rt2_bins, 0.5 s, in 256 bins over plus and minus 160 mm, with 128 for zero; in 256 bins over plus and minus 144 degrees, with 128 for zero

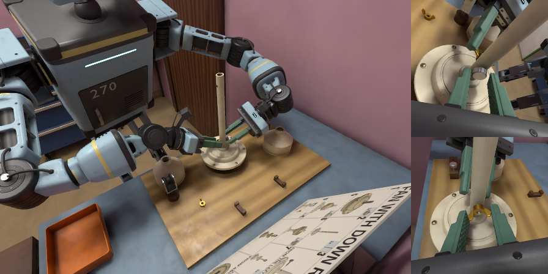R 491 113 108, 36 81 -47, 93 -24 30, 32. L 504 166 107, -37 -81 -45, -91 23 34, 26. Base. Camera 854 -230 575, -58 48 -66, 69 72 -7

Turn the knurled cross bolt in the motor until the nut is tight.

0 128 128 128 131 140 128 255 128 128 128 123 107 129 230 128 128 128
